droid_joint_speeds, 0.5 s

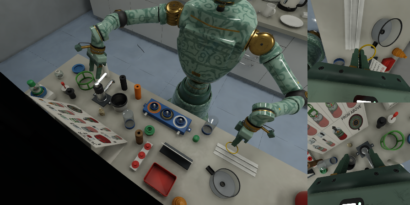R joints 85 59 -59 91 103 -111 -99, 591 -413 248, 37 -10 -92, -32 -95 -3, 60. L joints 38 60 -26 116 94 -108 -28, 490 351 123, 33 -5 -94, 94 -12 33, 4. Torso joints 287. Base. Camera 965 167 898, -49 -28 -82, -54 84 3

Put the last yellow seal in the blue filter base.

[0.00, 0.00, 0.00, 0.00, 0.00, 0.00, 0.00, 0.46, 0.57, -0.40, -0.47, 0.18, 0.29, -0.56, 0.70, 1.00, 0.002, 0.000, 0.000, 0.000]
